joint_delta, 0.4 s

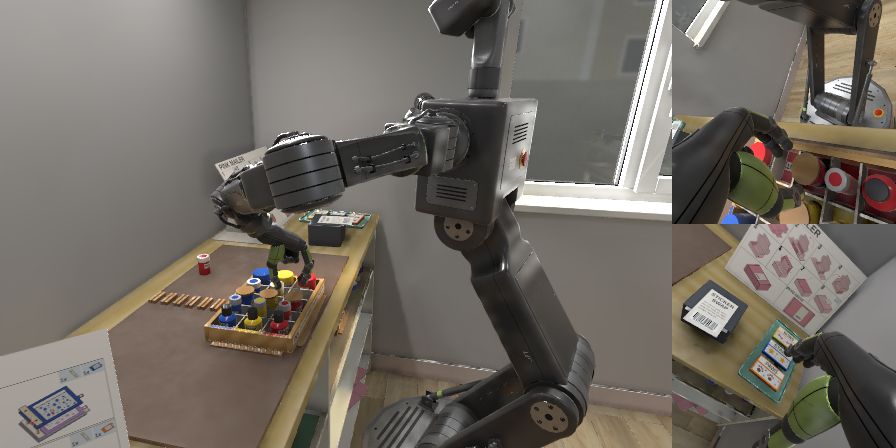R joints 53 84 -41 127 -97 68 -161, 402 -301 1050, -1 -1 -100, 92 40 -1, 96, tips 15 -12 123, 21 106 124, 4 106 125, -13 107 122, -28 104 102. L joints 93 89 -113 111 121 -76 -103, 273 357 904, 0 0 -100, 42 91 0, 40, tips 15 -19 125, 24 -75 125, 7 -74 126, -10 -41 65, -22 -39 58. Torso joints 443. Base. Camera -265 911 1301, 57 -76 -33, -80 -60 0

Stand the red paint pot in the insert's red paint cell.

R501500499500500500500500 L520424510403555552601501t500500500i500500500m500500500r500500500l500500502 B500500500
